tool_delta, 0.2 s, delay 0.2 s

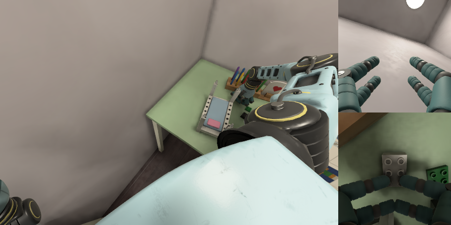R 433 646 495, 0 100 -1, 59 0 -81, 12, tips 19 -14 109, 19 14 109, -19 6 103, -19 -6 103. L -315 169 9, 15 -95 27, 81 27 52, 46, tips 19 31 131, 19 -32 131, -19 -31 131, -19 31 131. Base. Head -34 57. Camera 659, 0 84 54, 100 0 0

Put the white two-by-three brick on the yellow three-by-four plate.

R500499485500500500488t500504499i500494497m500503503r500497503 L500500500500500500501t500501499i500500500m500500500r500500500 B500500500
